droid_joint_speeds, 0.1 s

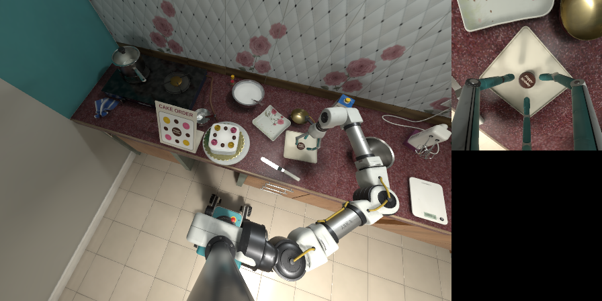R joints 95 50 -89 74 -91 90 -87, 637 -304 51, 0 0 -100, 37 -93 0, 64, tips 0 -38 200, 33 20 199, -33 19 200. Torso joints 280. Base. Camera 115 9 958, 34 12 -93, 32 -95 -1

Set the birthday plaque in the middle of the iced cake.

[-0.08, 0.02, -0.01, 0.03, -0.03, -0.09, 0.02, 0.69, 0.000, 0.000, 0.000, 0.000, 0.000, 0.000, 0.000, 0.000, 0.000, 0.000, 0.000, 0.000, 0.00]
